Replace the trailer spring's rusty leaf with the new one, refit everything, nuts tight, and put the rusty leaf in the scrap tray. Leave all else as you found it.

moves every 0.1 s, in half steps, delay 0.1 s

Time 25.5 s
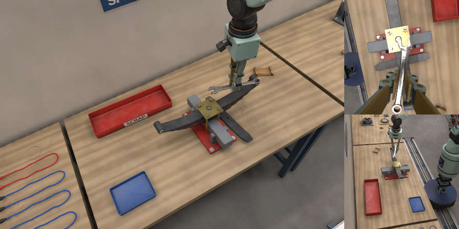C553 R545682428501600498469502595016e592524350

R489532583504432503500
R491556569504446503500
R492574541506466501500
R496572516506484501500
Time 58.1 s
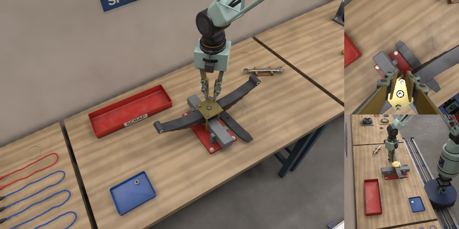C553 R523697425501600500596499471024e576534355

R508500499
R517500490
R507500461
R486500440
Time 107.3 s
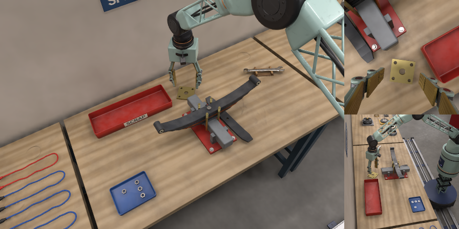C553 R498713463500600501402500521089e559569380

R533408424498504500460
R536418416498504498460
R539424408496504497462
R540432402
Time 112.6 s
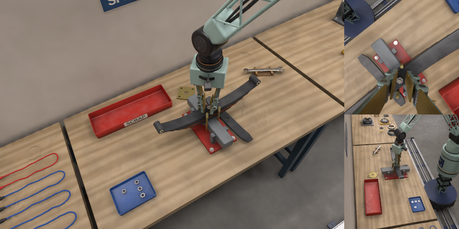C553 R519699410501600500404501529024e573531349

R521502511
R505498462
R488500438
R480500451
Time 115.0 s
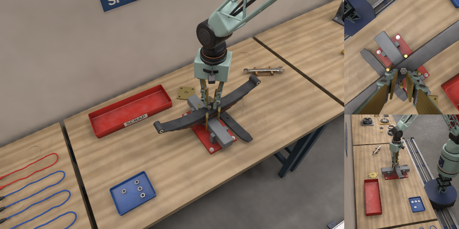C553 R521699411499600500404499530024e574529347

R481500489
R493500535
R512500558
R524500548
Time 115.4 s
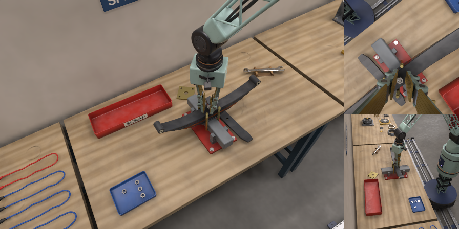C553 R519699411501600500404501529024e573531349

R521502509
R505500462
R486500440
R478500453
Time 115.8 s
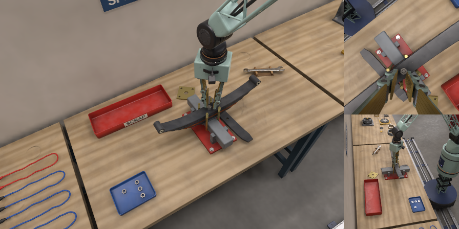C553 R521699411499600500404500529023e574529347

R481498489
R495500536
R510500560
R515502540
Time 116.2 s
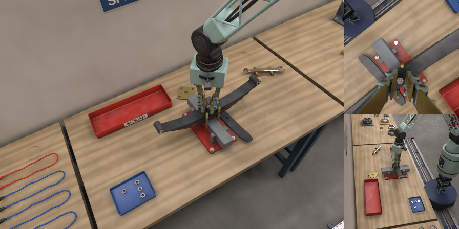C553 R519699411501600500404501529023e573532349

R510502503
R501500478
R497500477
R496500487
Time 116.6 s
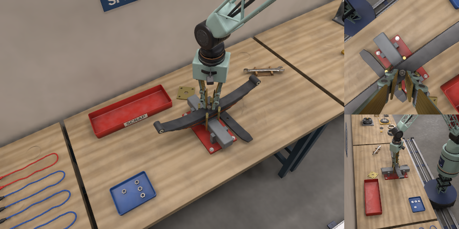C553 R520699412500600500404500529022e574530349

hold
R500500500
hold
R500500500500504500500
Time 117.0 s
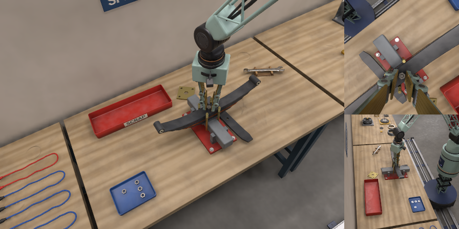C553 R520699411500600500404500529022e574530348

R500498500500530500500
R500496500500558500500
R500496500500572500500
R500496500500568500477
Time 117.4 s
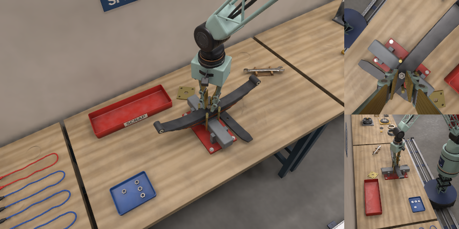C553 R520699411500600500421500561022e574530348

R500498500500542500500
hold
hold
hold
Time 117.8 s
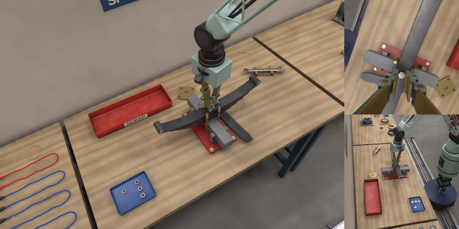C553 R520698411500600500434500575018e574530348

hold
R498498500500466500500
R498496500500432500500
R500496500500420500500
R500496500500420500500
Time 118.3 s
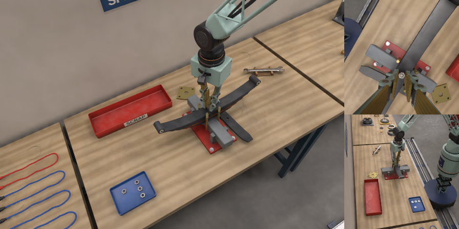C553 R520698411500600500413500549018e574530348

R500498500500436500500
R500498500500468500500
hold
hold
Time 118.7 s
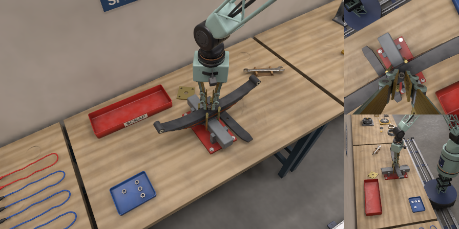C553 R520697411500600500401500514018e574530347

hold
R500496500
R500492500
R500488500
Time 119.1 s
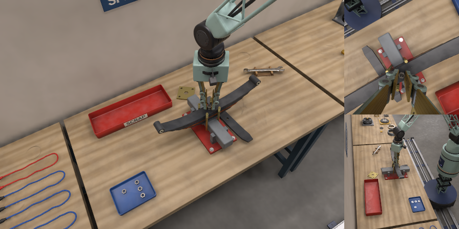C553 R520697411500600500401500515018e575529347

R500482500
R498470498
R493458493500498500500
R477458477498494500500
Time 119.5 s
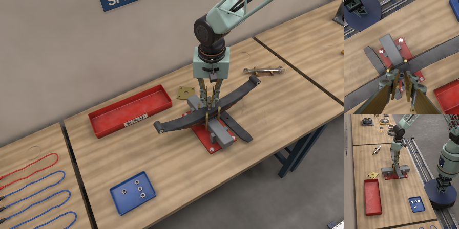C553 R519690410500600500401500514018e577526344

R455466458498490500500
R432474436500486498500
R416478420500482498500
R409478411498482500500
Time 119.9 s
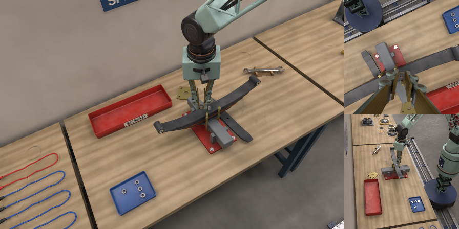C553 R506684398501600501400501504018e572524335

R409478411498482502500
R407480411497480504500
R407488411495480503500
R409506413496482501500
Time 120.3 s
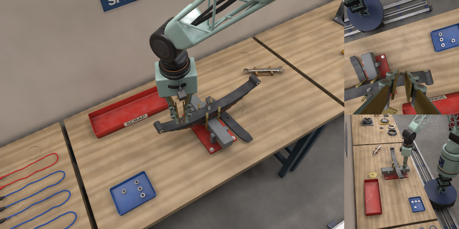C553 R486680378501600502401502490018e563524324

R411526415496482501500
R414550420497482504500
R419566424497482504500
R425576425497484506500
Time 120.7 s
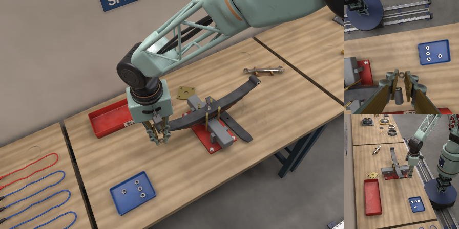C553 R468689361503600501403503477018e548531318

R425578427497484506500
R425576427497484506500
R423578429499484504500
R425578429499486504500
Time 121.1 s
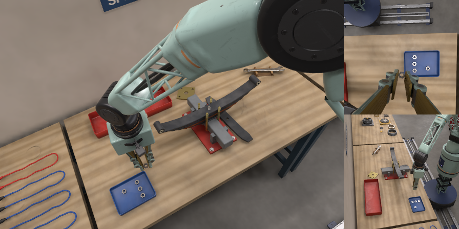C553 R452705345502600500406502465018e532543313

R427576429499486504500
R430572434499486506500
R437566441497486506500
R457550460497490506500
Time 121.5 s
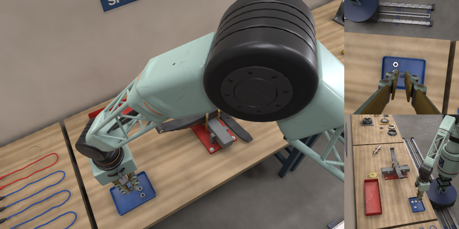C553 R437720331502600501410502456018e518555306

R477536479
R493518493499498504500
hold
hold
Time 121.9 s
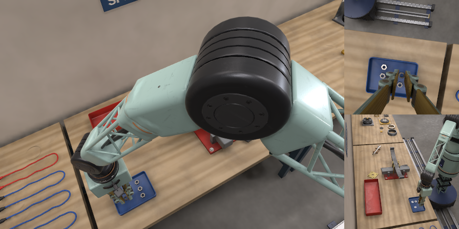C553 R434725328500600500412501453018e515559305

hold
R498520502
R498538502
R498544502
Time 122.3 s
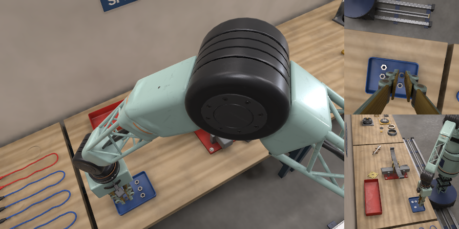C553 R433729328501600500412501453018e513561306

R500532500
R500518500500500502500
R500510500500500502510
R500502500500500500505
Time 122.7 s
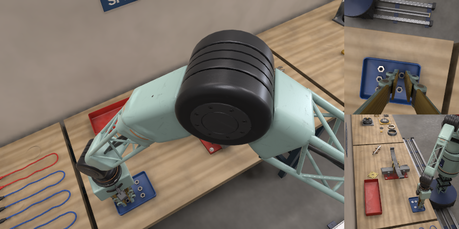C553 R433734328500600500412500453018e512564306

R500500500500500500500
hold
hold
hold
